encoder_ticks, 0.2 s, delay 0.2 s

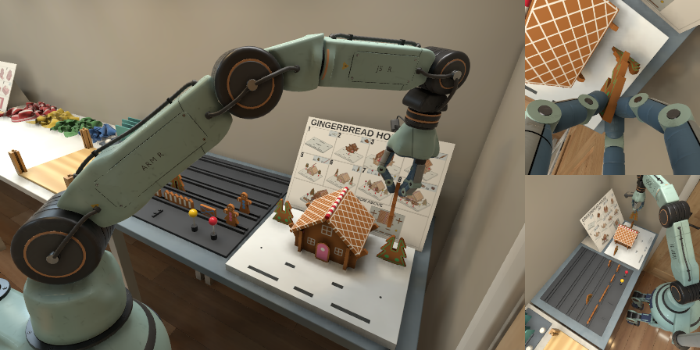R joints 55 42 48 9 87 39, 366 -501 229, 0 3 -100, -7 -100 -3, 4, tips 0 -13 146, 5 6 144, -6 6 144. Torso joints 226. Base. Camera -268 -434 573, 81 33 -49, 38 -92 1
2674,2521,2592,2150,3036,2490,4,0,-13,146,5,6,144,-6,6,144,226,0,0,2048

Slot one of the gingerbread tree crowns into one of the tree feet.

2687,2594,2520,2151,3036,2520,0,0,3,137,-8,-4,134,6,-4,134,226,0,0,2048
